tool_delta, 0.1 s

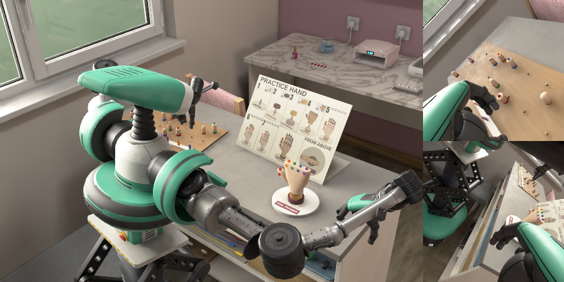R 337 861 913, 1 100 1, -70 0 71, 65, tips 15 7 124, 24 87 126, 7 87 125, -10 41 66, -21 39 60. L -144 933 1659, 0 100 0, 61 0 -80, 39, tips 15 -20 125, 23 -74 125, 6 -73 125, -10 -40 66, -21 -40 59. Base. Camera 1037, -3 52 85, 100 5 0

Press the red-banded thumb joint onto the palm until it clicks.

R500500500500500500501t500500500i500500500m500500500l500501500 L504446515500501485499t500501500i500499501m500500500r500500500l500500500 B500500500
